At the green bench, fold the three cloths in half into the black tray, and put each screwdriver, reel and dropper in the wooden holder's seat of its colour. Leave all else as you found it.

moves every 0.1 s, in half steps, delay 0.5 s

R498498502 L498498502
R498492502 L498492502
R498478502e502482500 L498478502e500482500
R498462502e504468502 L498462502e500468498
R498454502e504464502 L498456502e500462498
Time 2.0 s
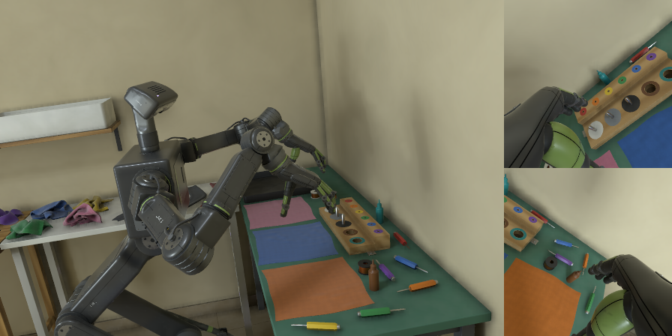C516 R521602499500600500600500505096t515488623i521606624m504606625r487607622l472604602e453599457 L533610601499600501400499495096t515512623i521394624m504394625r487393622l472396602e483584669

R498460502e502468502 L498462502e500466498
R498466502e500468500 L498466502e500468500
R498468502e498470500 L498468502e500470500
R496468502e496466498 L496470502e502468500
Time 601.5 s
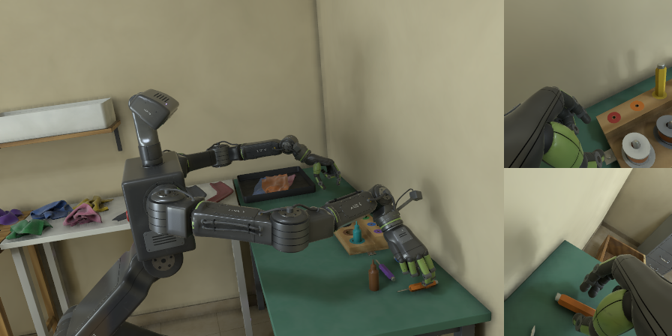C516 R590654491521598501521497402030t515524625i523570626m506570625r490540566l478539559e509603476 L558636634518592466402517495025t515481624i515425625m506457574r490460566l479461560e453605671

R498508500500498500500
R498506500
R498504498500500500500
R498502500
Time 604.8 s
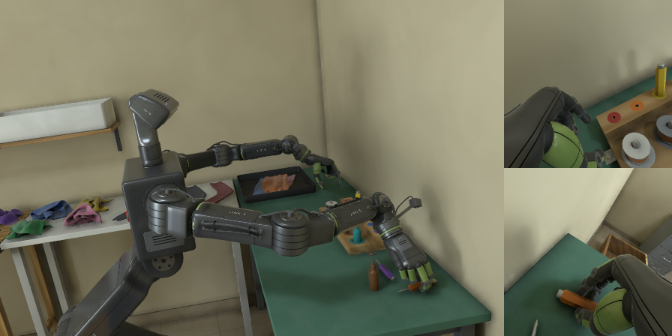C516 R590660491521598501522497402013t515533624i524560626m506561625r490540561l479540555e509606476 L558636634518592466402517495025t515481624i515425625m506457574r490460566l479461560e453605671

R484446512500494500500
R478430518500492500500i498491497r500501499l500501499
R474422524500490500500
R468420532500488502500
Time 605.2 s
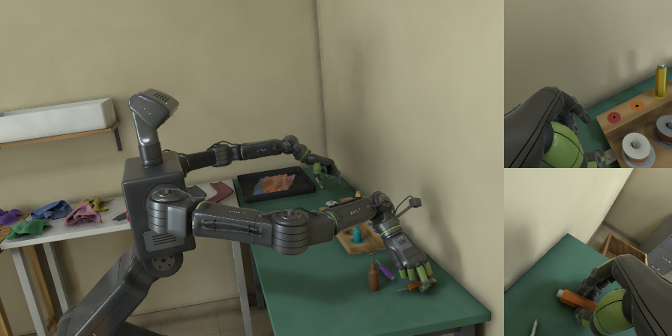C516 R589659491521598501522496402013t515533624i524560626m506561625r490540558l479540553e509605476 L558636634518592466402517495025t515481624i515425625m506457574r490460566l479461560e453605671

R464426536500486502500r499501499e498466490
R458438540500484500500
R450452543500482500500
R442468547502480502500
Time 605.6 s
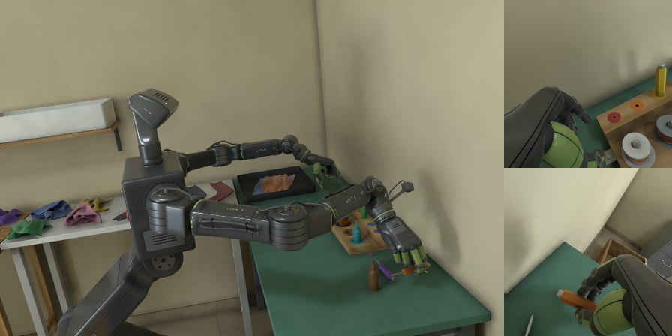C516 R586646494521598502526496404013t515533624i524560626m506561625r490541557l478541551e508600473 L558636634518592466402517495025t515481624i515425625m506457574r490460566l479461560e453605671

R435482551502478502500e494490488
R429492553500478500500e492474486
R427498553500478500500e494462492
R429506555500478500500e496462498
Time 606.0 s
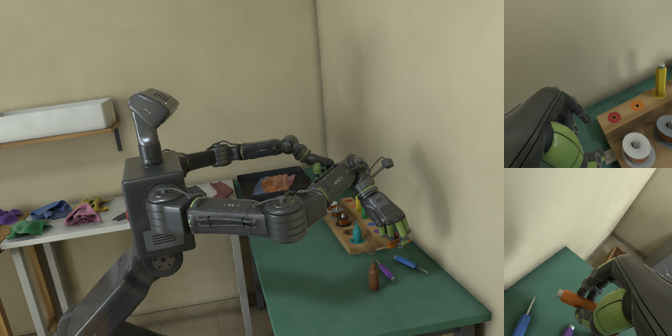C516 R578632503521598504538496407013t515533624i524560626m506561625r490542556l478542551e507594469 L558636634518592466402517495025t515481624i515425625m506457574r490460566l479461560e453605671

R433516557500476502500e500480502
R437526559500474502500e506502512 L498500500
R441532559500474502500e510512520
R441538561500474502500e512516522
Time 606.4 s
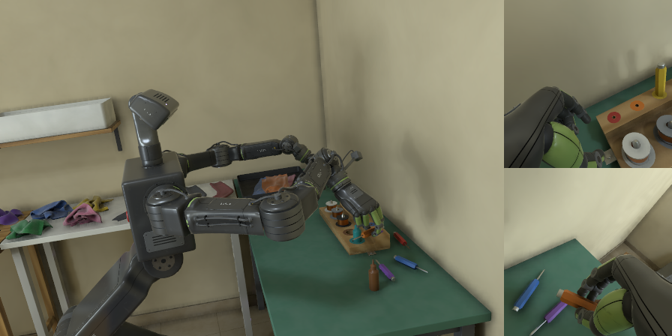C516 R563628514520598508553496415013t515533624i524560626m506561625r490542556l478542551e505590466 L558636634518592466402517495025t515481624i515425625m506457574r490460566l479461560e453605671

R443540561500474500500e514518530
R447544559500476500500e514518528
R451550555500478500500
R458552544500482502500
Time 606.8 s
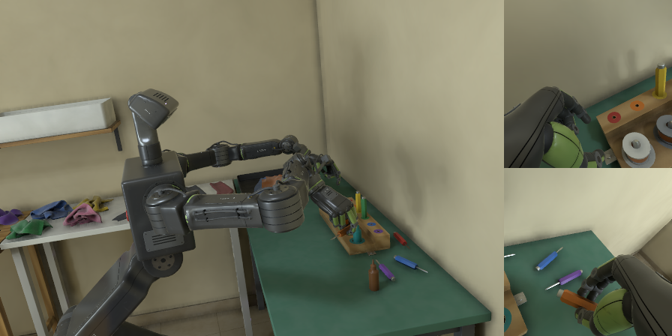C516 R547633529517598512569496428013t515533624i524560626m506561625r490542556l478542551e506587468 L558636634518592466402517495025t515481624i515425625m506457574r490460566l479461560e453605671

R468550534502488500500
R478544520502494500500
R488530510
R494516504
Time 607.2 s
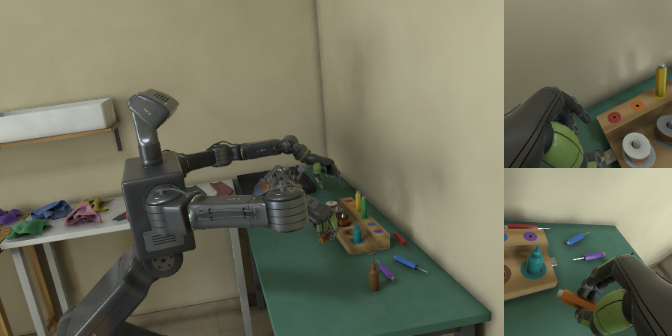C516 R536642540515598514580496440013t515533624i524560626m506561625r490542556l478542551e508589473 L558636635518592466402517495025t515481624i515425625m506457574r490460566l479461560e453605671

hold
hold
hold
hold
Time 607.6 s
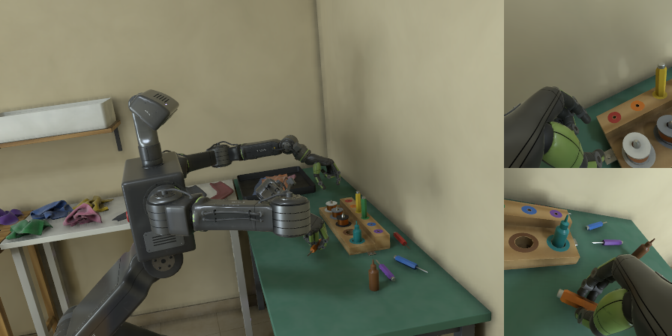C516 R530653547514598516584497447013t515533624i524560626m506561625r490542556l478542551e510596479 L558636635518592466402517495025t515481624i515425625m506457574r490460566l479461560e453605671

R500498498
R502498496
hold
hold
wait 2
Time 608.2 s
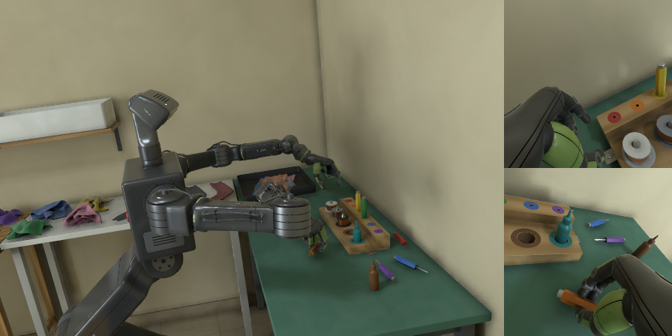C516 R530654548514598516584497447013t515533624i524560626m506561625r490542556l478542551e510597479 L558636635518592466402517495025t515481624i515425625m506457574r490460566l479461560e453605671

R498500500
R498504500
R498506498
R498508498
R498508498
R500508500
R500510500
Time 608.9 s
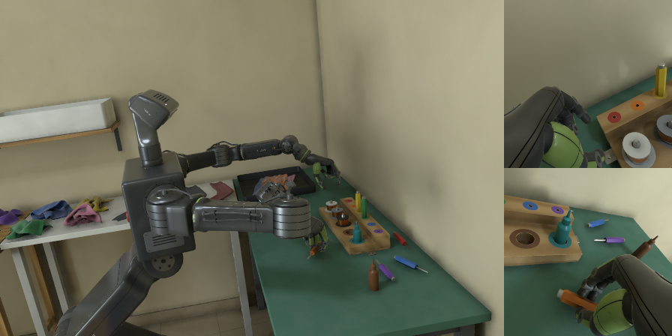C516 R530655547514598516584497446013t515533624i524560626m506561625r490542556l478542551e510598479 L558636635518592466402517495025t515481624i515425625m506457574r490460566l479461560e453605671

R498510498
R498508498
R498508498e500500504
R498498498
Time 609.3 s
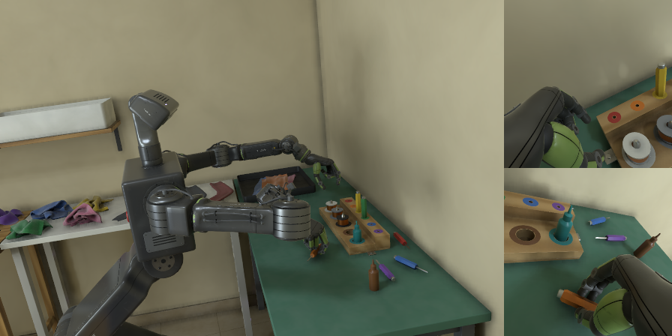C516 R530656547514598516584497446013t515533624i524560626m506561625r490542556l478542551e510599479 L558636635518592466402517495025t515481624i515425625m506457574r490460566l479461560e453605671

hold
hold
hold
hold
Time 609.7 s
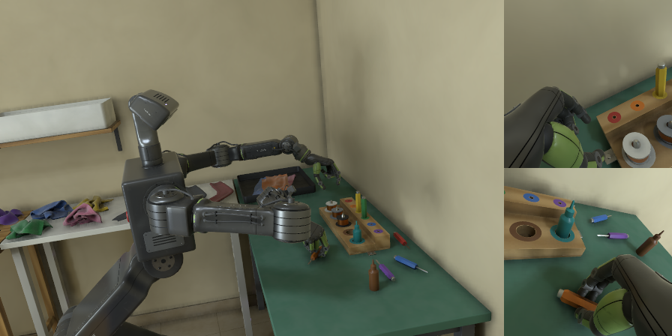C516 R530659547514598516584497446013t515533624i524560626m506561625r490542556l478542551e510600479 L558636635518592466402517495025t515481624i515425625m506457574r490460566l479461560e453605671

hold
Rt502511497i498493498m500495498r500501500
Rt501504499i499498499m500498499
Rt500499500i500501500m500501500r500499500
Rt500497500i501503500m500503500r500499500
Rt500495500i500505500m500505500
Rt500490500i500511500m500510500r500500503l501498502
Rt500492500i500509500m500507500r500499504l500499503
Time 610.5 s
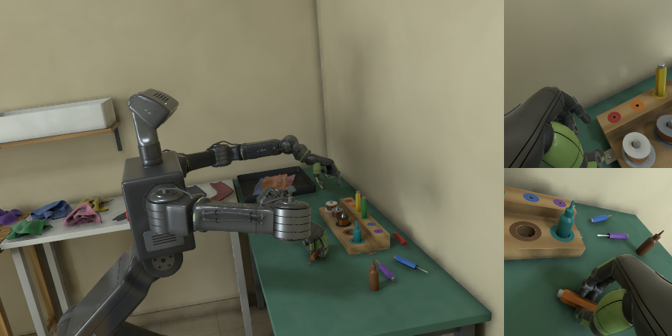C516 R530659547514598516584497446013t515532624i524560626m506561625r490542556l478542551e510599479 L558636635518592466402517495025t515481624i515425625m506457574r490460566l479461560e453605671

Rt500493500i500505500m500504500r500499507l500498506
hold
Rt500497500r500500504l500500503
Rr500500502l501500502
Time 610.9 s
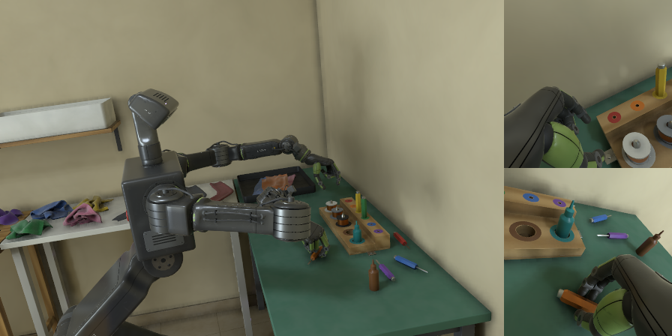C516 R530659547514598516584497446020t515529624i524563626m506564625r490542556l478542551e510599479 L558636635518592466402517495025t515481624i515425625m506457574r490460566l479461560e453605671

Rr500500502
hold
Rt500499500l500500501
hold
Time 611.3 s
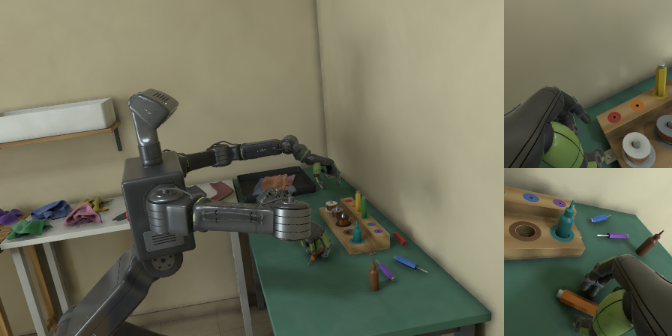C516 R530659547514598516584497446035t515522624i524572626m506571625r490540563l478539557e510599479 L558636635518592466402517495025t515481624i515425625m506457574r490460566l479461560e453605671

Rt500500501
R498490498
R500482496500498500500
R502468488504494498500t500501500
R502456480508490498500
R506450468512486498500t500501499
R510450458516480498500
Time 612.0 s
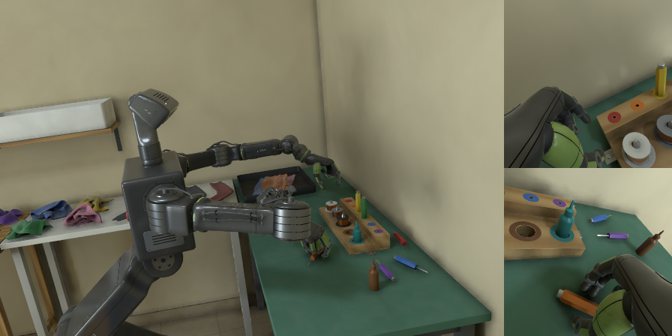C516 R530658547513598516584497446036t515521625i524572626m506571625r490540566l478539559e510599479 L558636635518592466402517495025t515481624i515425625m506457574r490460566l479461560e453605671

R512452452518478498500
R511456448520476498500
R513462446520474498500
R513466446520474498500
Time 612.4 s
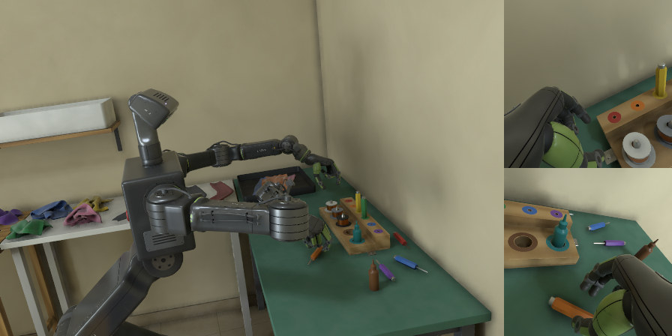C516 R531651544514597521587498451035t515521625i524572626m506571625r490540566l478539559e509596474 L558636635518592466402517495025t515481624i515425625m506457574r490460566l479461560e453605671

R515472446520474496500
R517476446522476496500
R519482444522476498500
R519484444520474496500
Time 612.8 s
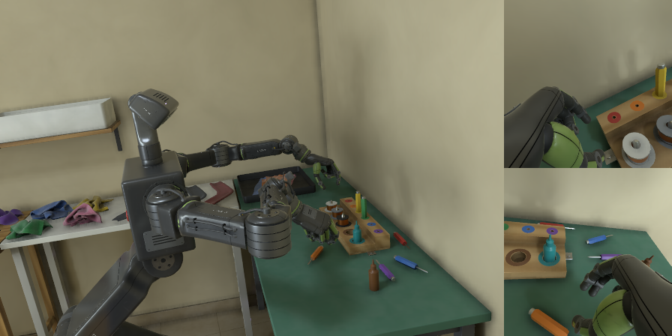C516 R534641534511593536594502467035t515522624i524571626m506571625r490540566l478539559e497593452 L558636634518592466402517495025t515481624i515425625m506457574r490460566l479461560e453605671

R517486450518476496500
R516486460516480496500
R512490472512486496500
R506494484506492498500
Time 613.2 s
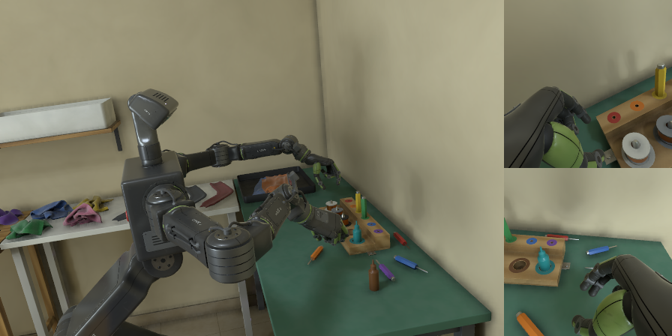C516 R537635523505586551599503486035t515522624i524572626m506571625r490540566l478539559e478593435 L558636634518592466402517495025t515481624i515425625m506457574r490460566l479461560e453605671

R500496494
hold
R498498500500500500500
hold
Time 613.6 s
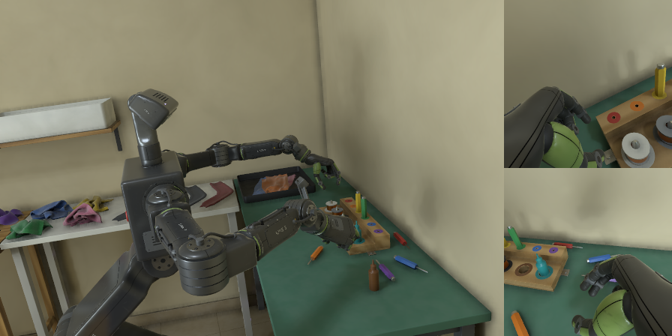C516 R541632513498578563600500503035t515522624i524572626m506571625r490540566l478539559e465594428 L558636634518592466402517495025t515481624i515425625m506457574r490460566l479461560e453605671

hold
hold
hold
R496498504
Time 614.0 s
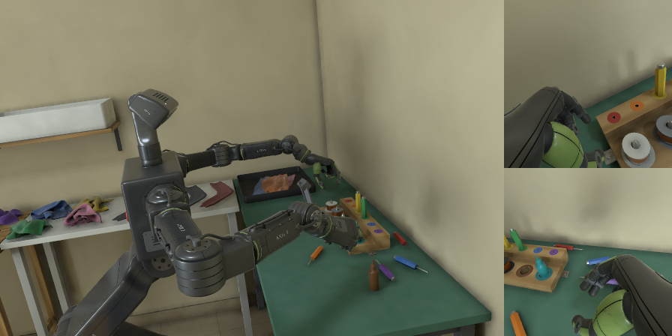C516 R542631511497577564600500505035t515522624i524572626m506571625r490540566l478539559e464594427 L558636634518592466402517495025t515481624i515425625m506457574r490460566l479461560e453605671

hold
R496498504
hold
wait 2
L498498498
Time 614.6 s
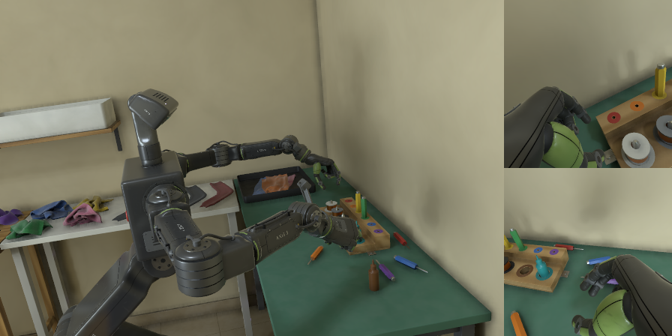C516 R542631512497577564600500505035t515522624i524572626m506571625r490540566l478539559e464594427 L558636634518592466402517495025t515481624i515425625m506457574r490460566l479461560e453605671

L498494492494500500500
L500488478486498500500
L502480464476496500500
L501472448464494502500e508498496
L501464438454492504500e508494496
R498496500 L501454428444492507500e510494494
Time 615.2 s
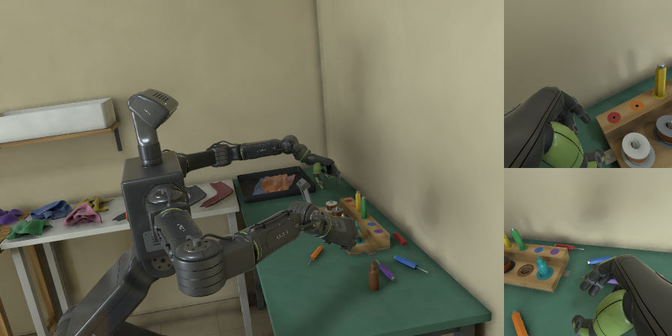C516 R542631512497577564600500505035t515522624i524572626m506571625r490540566l478539559e464594427 L558636634518592466402517495025t515481624i515425625m506457574r490460566l479461560e453605671

L501440420434490511500e512492492
L497434416426490517500e514496490
L497424416418490523500e516496488
L497418420414488529500e514498488
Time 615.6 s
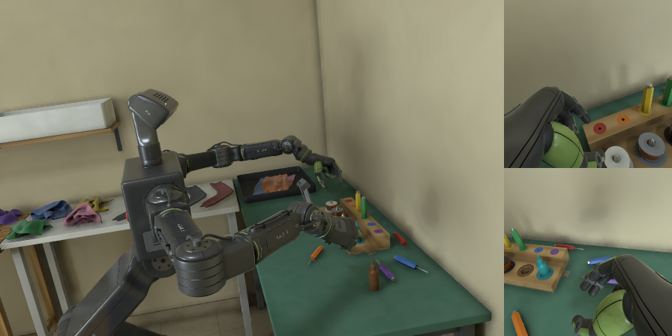C516 R542632512497577564600500505035t515522624i524572626m506571625r490540566l478539560e464594427 L559632626518585451402515489025t515481624i515425625m506457574r490460566l479461560e454605670

L495410426406488535500e516494488
L497410436402490543500e514492488
L499412448397492551500e520492484
L504420460397494559500e518494484
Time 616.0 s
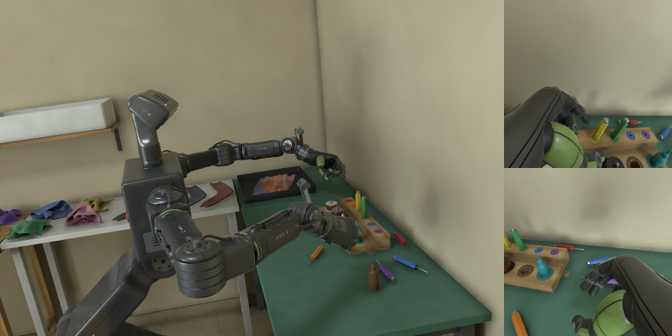C516 R542631512497577564600500505035t515522624i524572626m506571625r490540566l478539560e464594427 L559619607518554418402498478025t515481624i515425625m506457574r490460566l479461560e457604669

L508434470397496565500e520496482
L512446476395496571500
L516466484397498575500
L516482486399498577500
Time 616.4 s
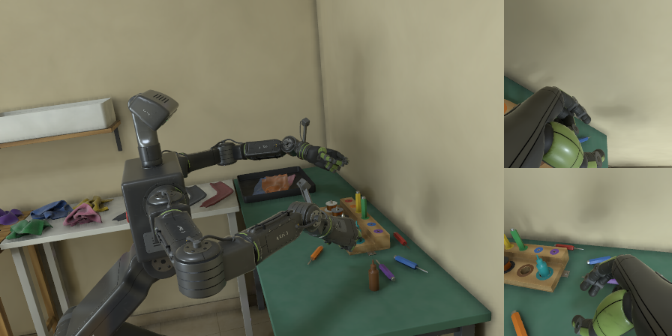C516 R542631512497577564600500505035t515522624i524572626m506571625r490540566l478539559e464595427 L560598590520493402411458485025t515481624i515425625m506457574r490460566l479461560e460602666

L516504486401498581500
L512520484407498583500
L508534480411498583500
L500544476417496581500
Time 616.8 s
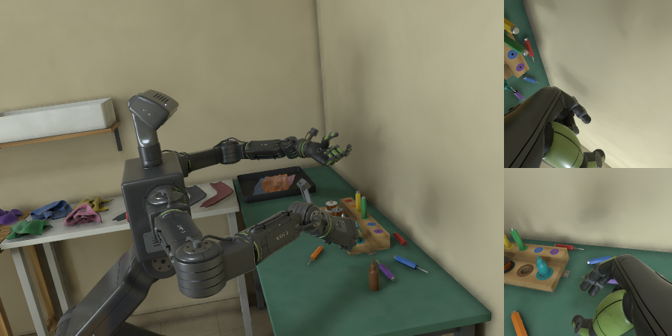C516 R542632512497577564600500505035t515522624i524572626m506571625r490540566l478539559e464595427 L563581583543439434441425531025t515481624i515425625m506457574r490460566l479461560e464600662

L492556472423494581500e512490486
L484558470431492577500e512482486
L478558468437490573500e514488482
L472556468445488567500e512490486
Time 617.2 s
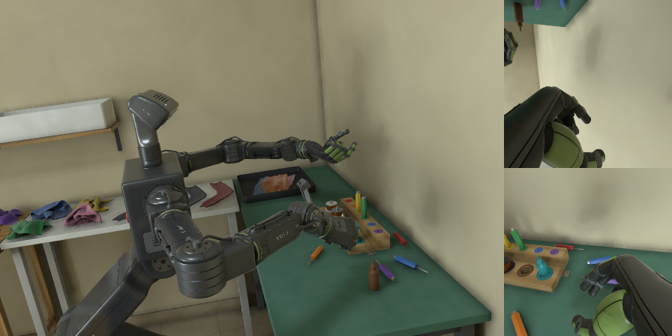C516 R542631512497577564600500505035t515522624i524572626m506571625r490540566l478539559e464595427 L569582581583447483482446582025t515481624i515425625m506457574r490460566l479461560e468598658

L468554470453488562500e510492488
L468548472461488556500e508494490
L468536476466488546500e508492490
L470534480474490540500e508494492
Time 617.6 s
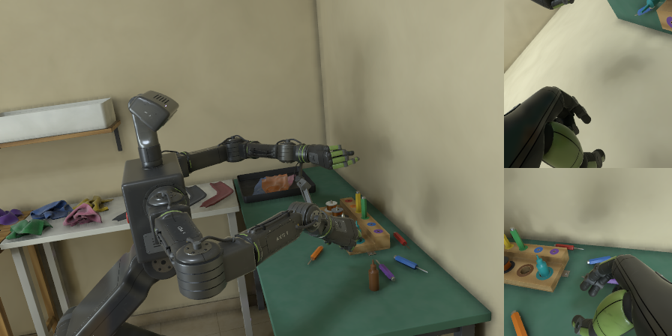C516 R542632512497577564600500505035t515522624i524572626m506571625r490540566l478539560e464595427 L568596576600502505495497600025t515481624i515425625m506457574r490460566l479461560e471596655

L474524484480492532500e508496492
L480516488486494522500e504492492
L488508494492496512500
L494502500496498506500
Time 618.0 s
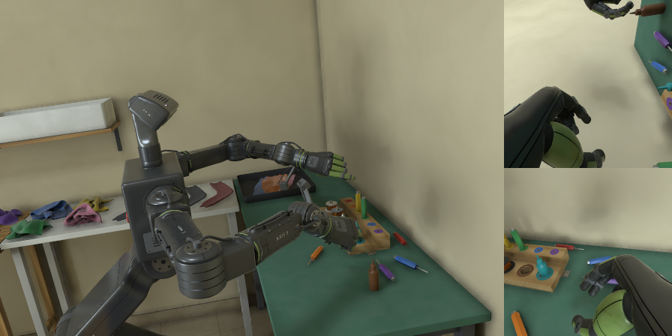C516 R542631512497577564600500505035t515522624i524572626m506571625r490540566l478539560e464595427 L562610569587550504479529594025t515481624i515425625m506457574r490460566l479461560e473595652

L496498502
hold
hold
hold
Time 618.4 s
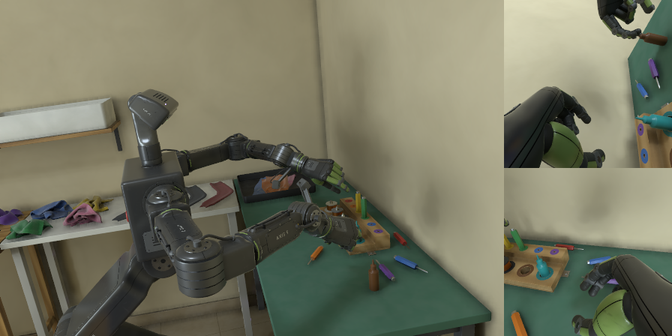C516 R542632512497577564600500505035t515522624i524572626m506571625r490540566l478539560e464594427 L556617565572570500465536586025t515481624i515425625m506457574r490460566l479461560e474593651

hold
hold
L498498504
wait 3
Lt500501500i500498501m500500501
Lt500509501i502489502m499498515
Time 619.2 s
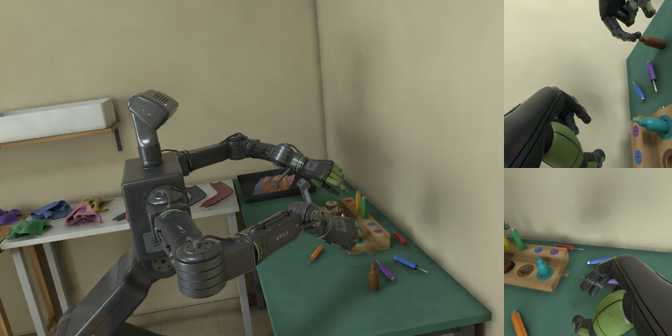C516 R542631512497577564600500505035t515522624i524572626m506571625r490540566l478539559e464594427 L555618565570572499463537585025t515481624i515425625m506457574r490460566l479461560e474593651

Lt500520501i504481501m498485536
Lt500526499i505475499m499453546
Lt500522498i506484499m501442532
Li505490498m502460513
Lm501479501
Lm500492499
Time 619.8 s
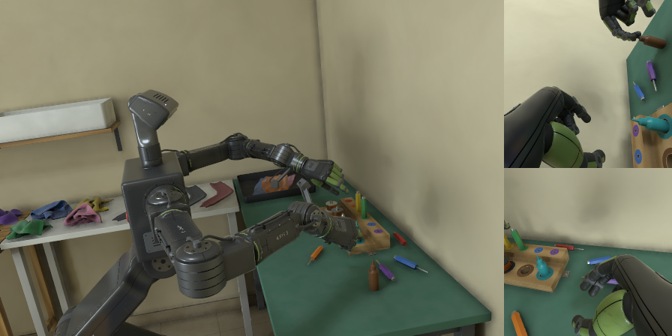C516 R542631512497577564600500505035t515522624i524572626m506571625r490540566l478539560e464594427 L555618565570572499463537585035t515487625i516418627m506456585r490460566l479461560e474593651

Lm500496499
Lt500495501i500503500m500501499
L496500500500498502500t500483502i500512501m500512500
L494502498498498504500i500511500m500512500
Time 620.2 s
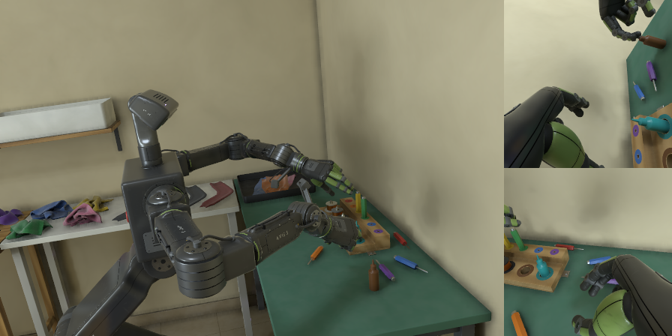C516 R542631512497577564600500505035t515522624i524572626m506571625r490540566l478539560e464594427 L555618565570572499463537585096t515511623i523397625m506401626r490460566l479461560e474593651

L488504496494496510500t500488500i500508499m500512500
L484508494492494516500t500491499i500508499m500512500
L480512490490492520500t500490500i500511500m500512500
L478514488490490524500t500488500i500512500m500512500
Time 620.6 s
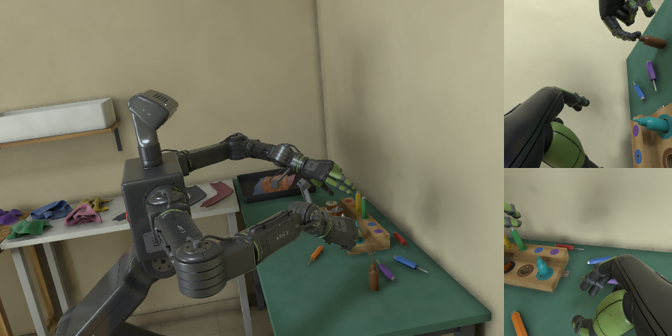C516 R542631512497577564600500505035t515522624i524572626m506571625r490540566l478539560e464594427 L555618565570572499463537585096t515511623i524397625m506395625r490460566l479461560e474593651

L478516488490488526500t500489500i500512500m500512500
L478514488488488526500t500491500i500511500m500511500
L478516490488490526500t500496499i500503499m500503499
L478516490488490524500t500501500i500502500m500502500
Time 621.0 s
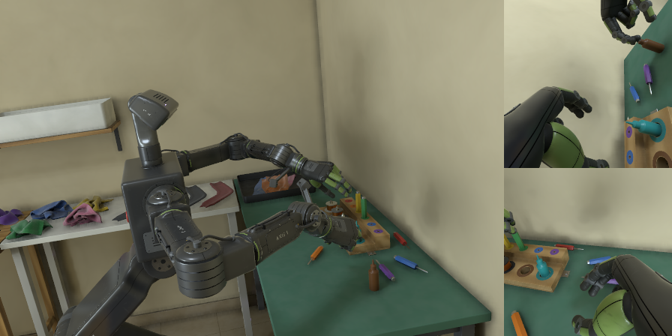C516 R542631512497577564600500505035t515522624i524572626m506571625r490540566l478539560e464594427 L553620564562578499456536582063t515491624i524413625m506413625r490460566l479461560e474594650

L478518488488488524500t501495499i500504499m500504499
L478520488488490526500t502479495i499512498m500512497r500499498l500499498
L478524488488490526500t500498500i500501500m500501500r500499500l501500500
L476526488488488526500r500500501e504508492
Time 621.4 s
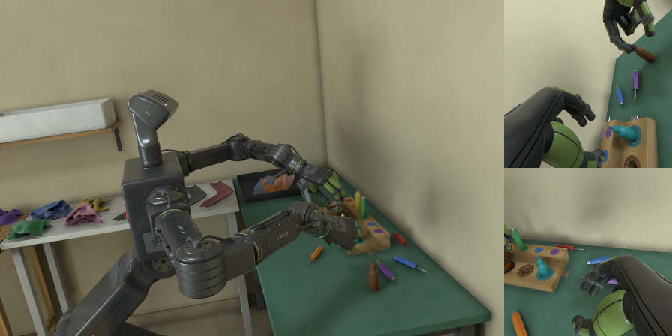C516 R542631512497577564600500505035t515522624i524572626m506571625r490540566l478539559e464594427 L548624561548588497444533576038t515479625i524427626m506427625r490460566l479461560e476594648

L478532488488488526500l500500501e504508492
L478538486488490526500e504522490
L478544486488490526500e504530488
L478544486488490524500e502530490
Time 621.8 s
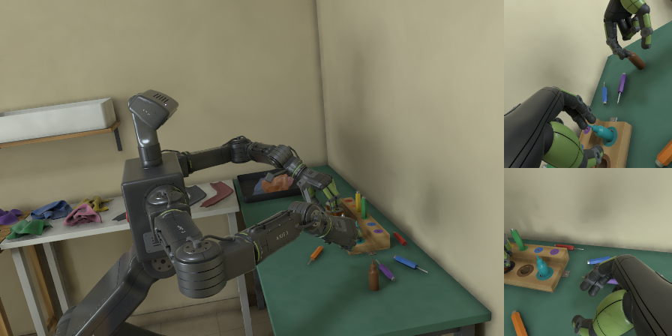C516 R542631512497577564600500505035t515522624i524572626m506571625r490540566l478539560e464594427 L542630558528596491431527567016t516467622i523435624m506435623r490459565l478461559e477597645

L480542488490490522500e502526490
L482536488492490522500
L486526492492494516500
L490516496494496510500
